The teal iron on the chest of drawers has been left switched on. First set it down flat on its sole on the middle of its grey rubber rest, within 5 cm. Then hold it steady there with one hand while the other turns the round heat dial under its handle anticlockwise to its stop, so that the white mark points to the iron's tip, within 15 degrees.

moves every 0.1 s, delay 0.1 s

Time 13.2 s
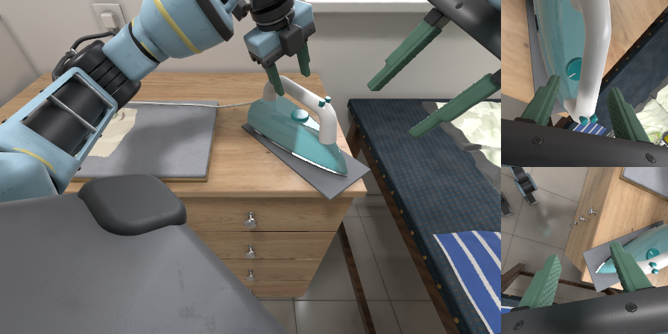C547 R539537308447584513461463584058e589514230 L521556362538589526580455539055e433545342

R501529531500516529500 L488501496530510495500
R502528530499517529500 L488501496529511495500
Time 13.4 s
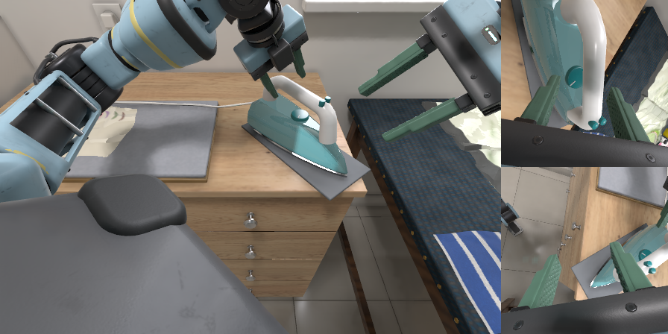C547 R539543314433571520481457588058e592525231 L518557361543580542580445522055e425546340

R504526528498518529500 L490502497528512495500
R506525526497518528500e507545494 L492503498527514495500
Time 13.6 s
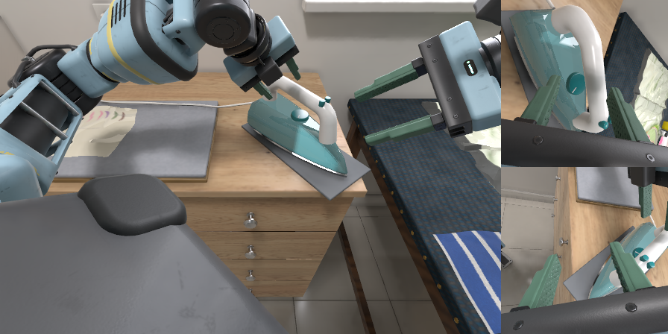C547 R540549320422556528502457590058e593535230 L516557360550568554579439503055e416546338

R508525525495518528500e503543495 L495503499526517496500
R509524524494518528500 L497504500526518496500
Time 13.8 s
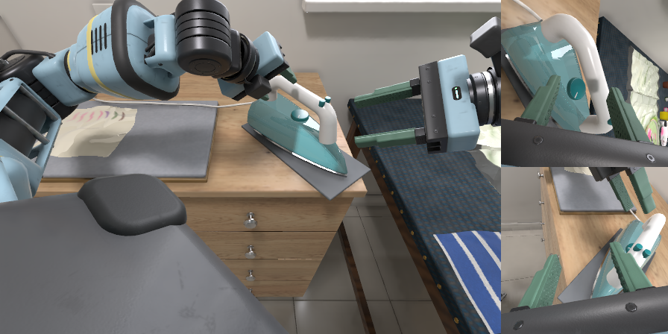C547 R541554326417540538523463590058e594544229 L515558360559555559576438481055e407545334

R510524523493518527500 L499506500524520497500
R511524522493518527500 L501507501523522498500
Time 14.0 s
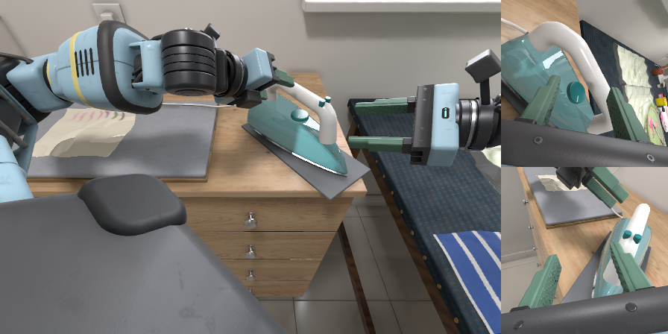C547 R544560331416525547541474587058e593554228 L514559360569543559571442459055e400543330

R511522520493517525500 L503507502522523498500
R510520518494515522500 L504510502521524499500
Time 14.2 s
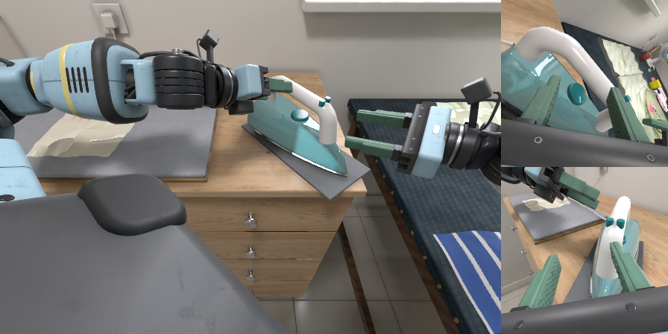C547 R546565335419512557556488582058e592562227 L515561360579532553561450439055e395541326

R508515514496511517500 L504511502520525500500
R506512511497508512500 L504511502520525501500
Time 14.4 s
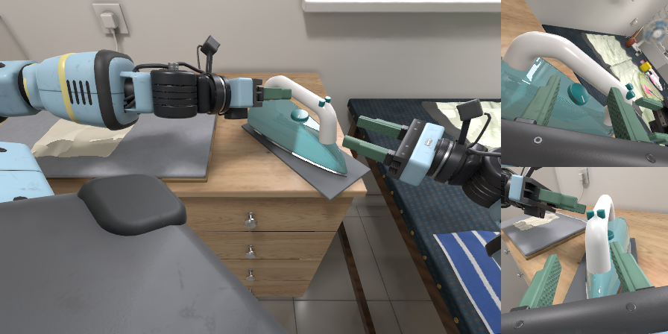C547 R548568338423504563563499577058e590568226 L516563361587525542549460422055e392540324

R504507507498505507500 L504511502518524501500
R502503503499503503500 L504510502516521500500
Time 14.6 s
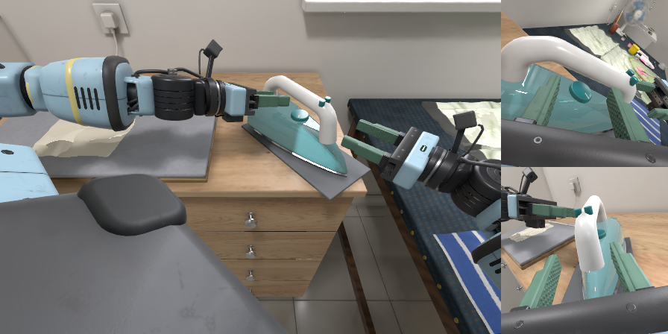C547 R549570340425501567567504575058e588570226 L516565361593521529534473410055e392540324

L503509501515520500500
R500500499500500500500 L502509501514519501500
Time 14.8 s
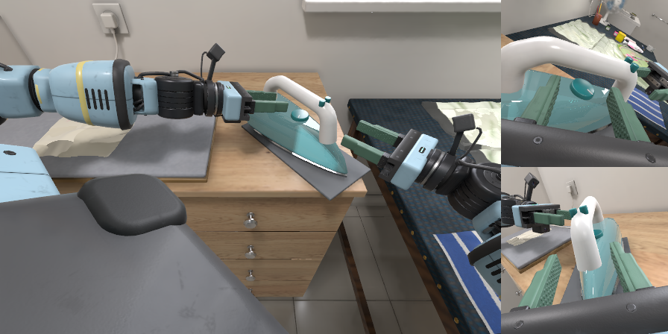C547 R549570340426500567567505574058e588570226 L517567362597518518521483404055e393541325

L502509501513517501500
L502507500510513500500
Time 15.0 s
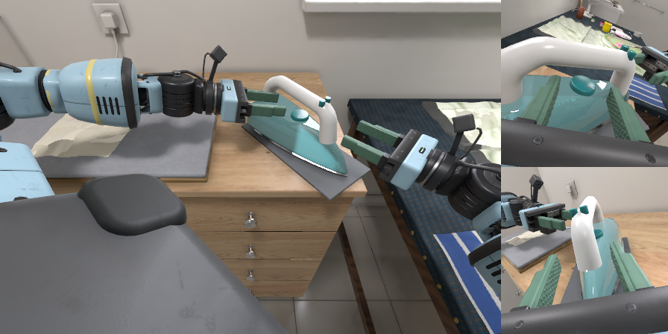C547 R549570340426500567567505574058e589570226 L517570362598518507508493401055e395543326

L501504500507509500500
R499500500 L500502500504504500500
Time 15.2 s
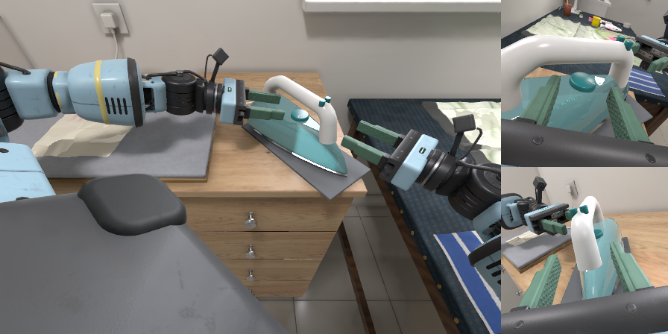C547 R549570340426500567567505574058e588570226 L517571362598517501501499400055e396544327

hold
L501500500500500500500
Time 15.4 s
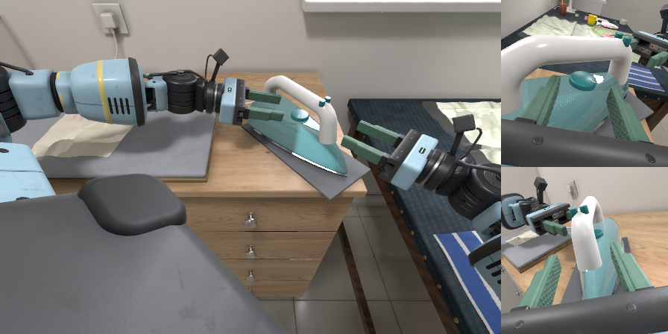C547 R549570340426500567567505574058e588570226 L517571362598517500500500400055e396544327

hold
hold
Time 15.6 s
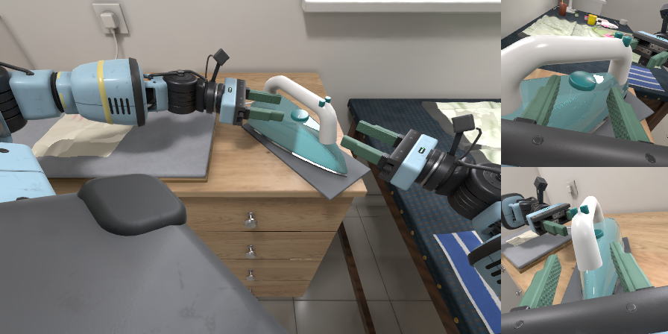C547 R549570340426500567567505574058e588570226 L518571362598517500500500400055e396544327

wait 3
L501500500
hold
hold
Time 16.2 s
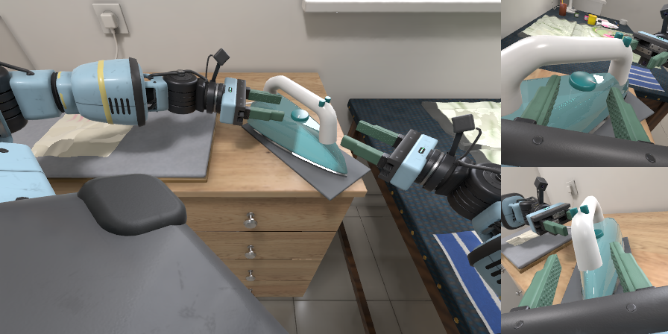C547 R549570340426500567567505574058e588570226 L518571362598517500500500400055e397545327

R499500501 L501500501
R493502506 L508502500e507501505
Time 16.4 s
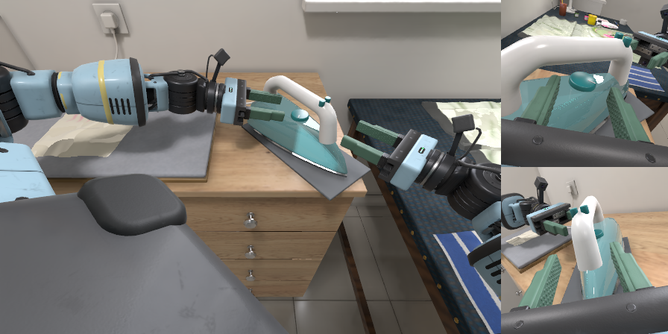C547 R548570340426500567567505574058e588570226 L518571362598517500500500400055e397545328

R487503512 L517504500
R482503516 L523505500500499500500
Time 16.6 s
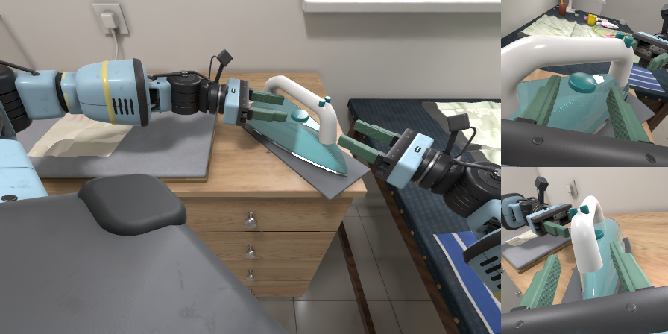C547 R546571343426500567567505574058e586570229 L521571362598517500500500400055e399545329

R481503518 L524506499
R483502515 L520503500
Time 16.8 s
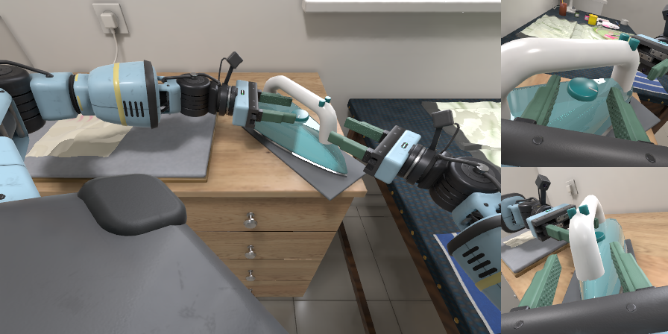C547 R542571346426500567567505574058e582570232 L527573362598518500500500400055e403548331

R488500510500500500500 L514502500
R494499505 L507501500
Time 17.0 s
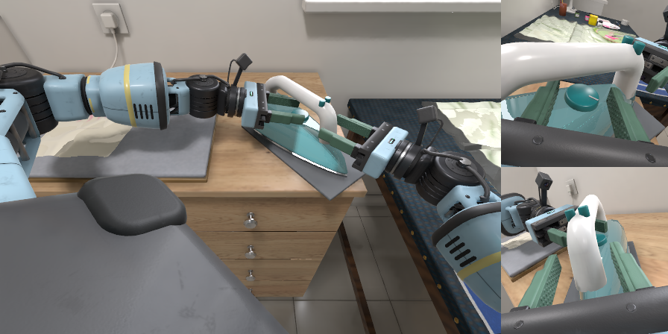C547 R539571349426500567567505574058e579569235 L530573362598518500501500400055e406549333

R498500502
hold
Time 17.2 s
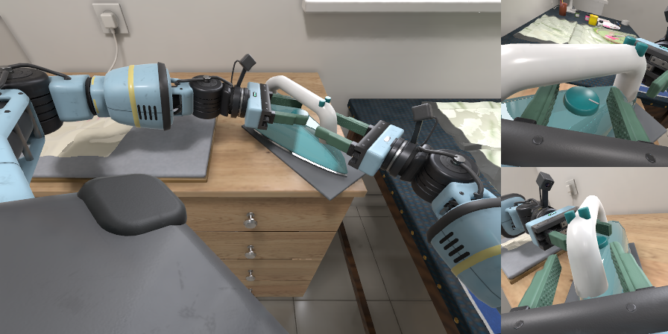C547 R538571349426500567567505574058e578569235 L530573362598518501501500400055e406549333

L500500500
R500500500500500500473 L500500500500500500481
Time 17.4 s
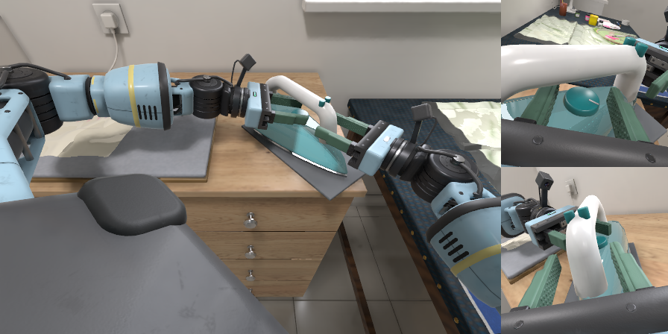C547 R538571349426500567567505574058e578569235 L530573362598518501501500400055e406549333

hold
hold
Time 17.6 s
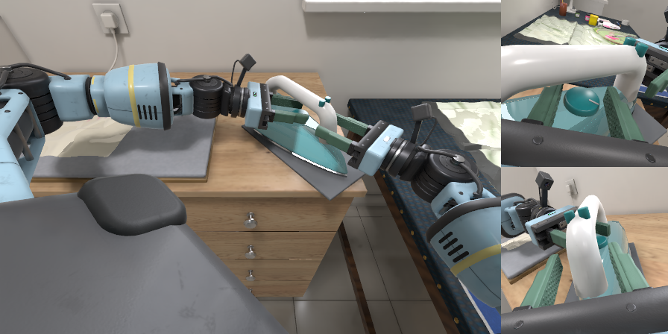C547 R538571349426500567567505574040e578569235 L530573362598518501501500400040e406549333

hold
hold
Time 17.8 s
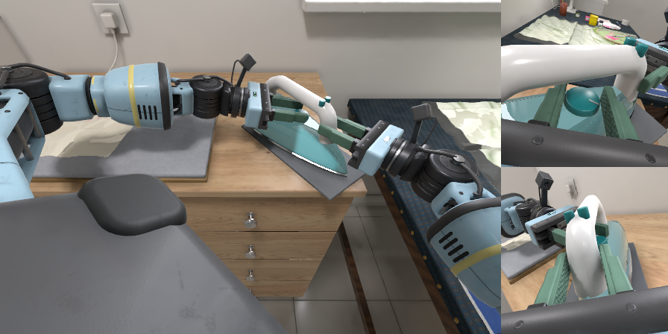C547 R538571349426500567567505574035e578569235 L530573362598518501501500400040e406549333

L500500500500500500495
R500500500500499500494 L500500500500498500500
L500500501500491500500
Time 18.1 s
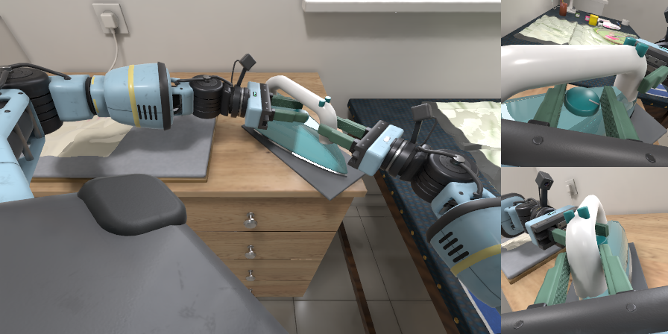C547 R538571349426500567567505574036e578569235 L531573362598518502502500400040e406549333

L500500501500483500500
L500500501500479500500
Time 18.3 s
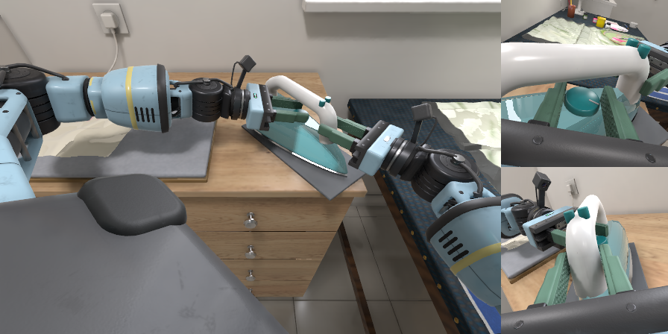C547 R538571349425500567567505574035e578569236 L531573362597518514514500401040e405549332

L500500501500478500500
L499500501500478500500e504508501
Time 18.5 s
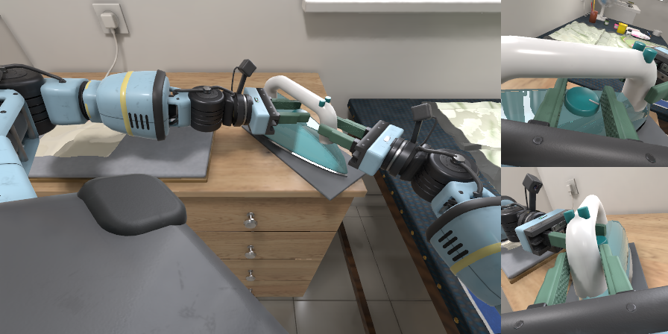C547 R538571349425500567567505574035e578569236 L530573363594518530531500405040e404548332

L499500501500479500500
L499500501500479500500
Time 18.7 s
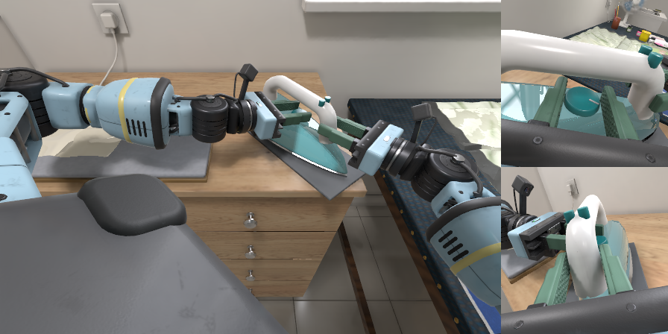C547 R538571349425500567567505575035e578569235 L530573363587518545546500411040e406551332

L499500501500478499500
L499500501500478499500
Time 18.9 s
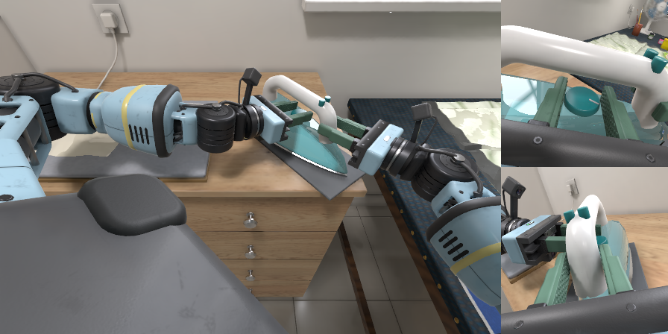C547 R538571349425500567566505575035e578569235 L530573363579518559560500420040e410554334

L499500501500479500500
L499500501500479500500
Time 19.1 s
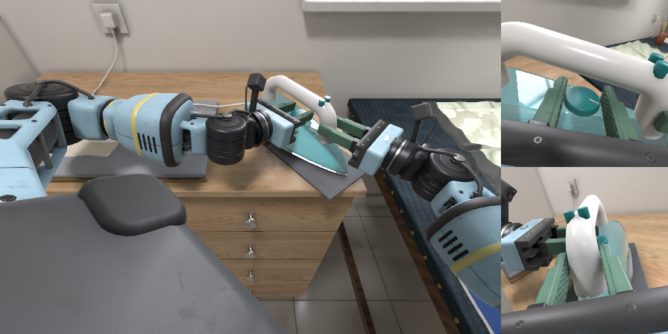C547 R538571349425500566566505575035e578569236 L530573364568517571572500431040e416558336

L499500501500478500500
L499500500500481500500
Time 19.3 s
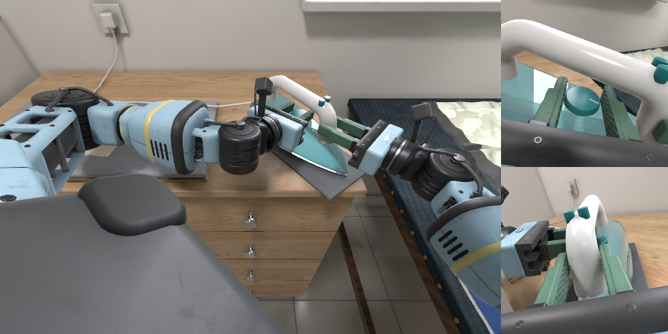C547 R538571349425500566566505575035e578569236 L529573364555517581583500444040e424562337

L499500500500486500500e527509503
L499500499500492500500
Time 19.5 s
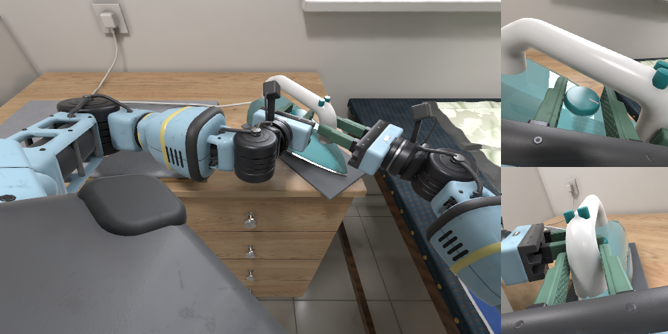C547 R538571349425500566566505575035e578569236 L529573364546517587588500453040e430564337

hold
hold
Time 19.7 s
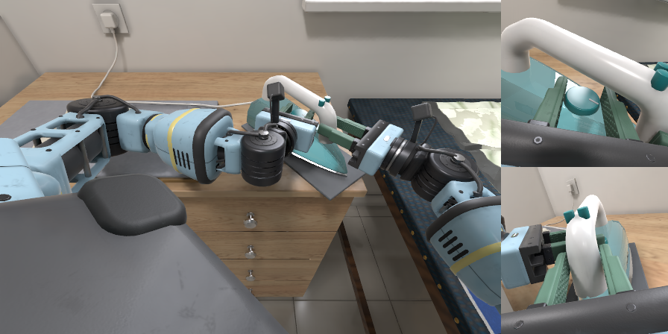C547 R538571349425500566566505575035e578569236 L529573364544517588589500455040e431565338

R501500500500501500527 L500500500500500500514
hold
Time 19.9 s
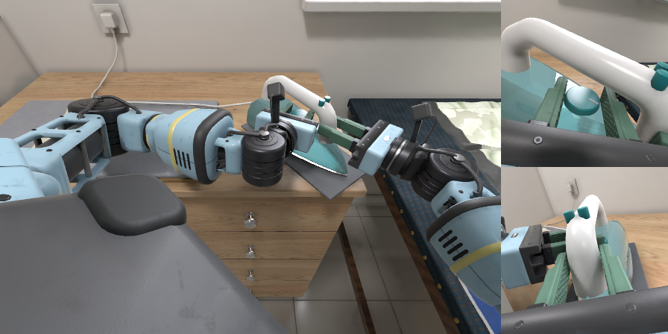C547 R538571349426500567567505574043e578569235 L529573364544517588589500455042e431565338

hold
hold
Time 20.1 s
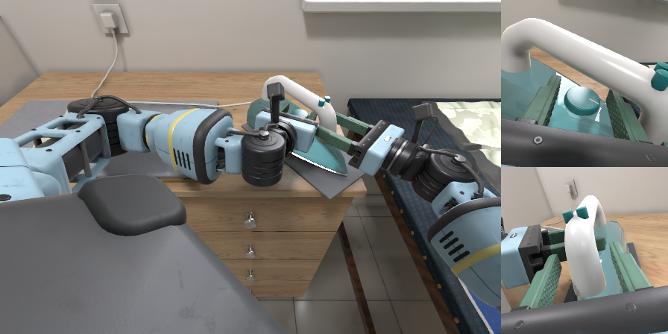C547 R538571349426500567567505574062e578569235 L529573364544517588589500455054e431565338

R500500498 L500500499
R507499492 L498499497500504500500
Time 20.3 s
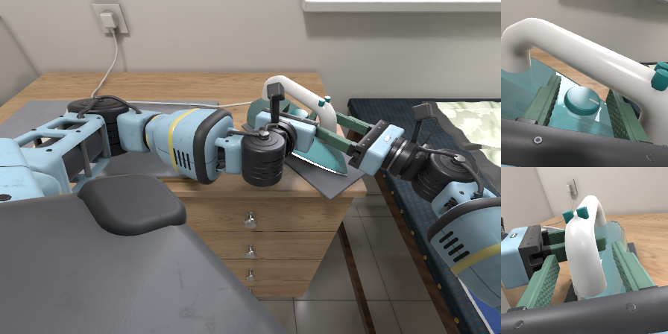C547 R538571349426500567567505574062e578569235 L529573364544517588589500455054e431565338

R517499485 L495499493500508500500
R527496477 L490497489500512500500
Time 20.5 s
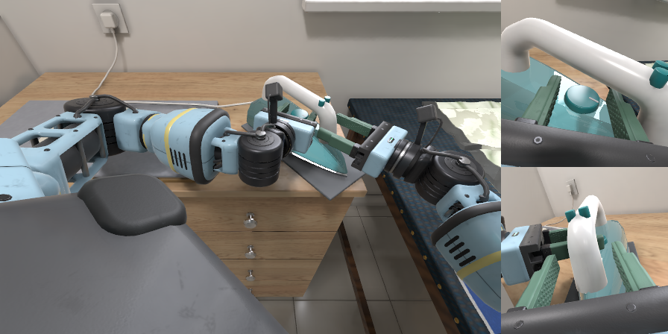C547 R542571346426500567567505574062e582570232 L528573362549517586587500450054e427563337

R532493471 L486496486500515500500
R533489470e530497471 L480492486500517500500
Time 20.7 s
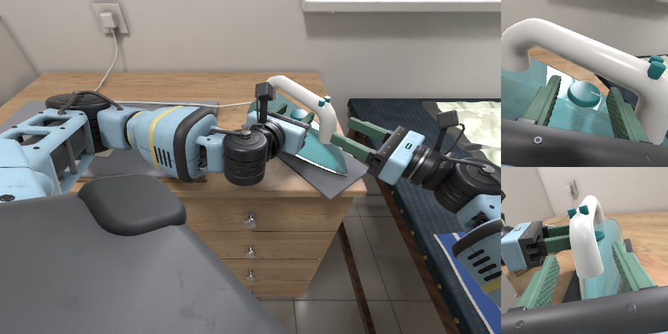C547 R548570340426500567567505574062e588571226 L525572359558517580581500441054e419560336

R529488473e526494474 L474489486500518500500
R523489479 L470488486500518500500
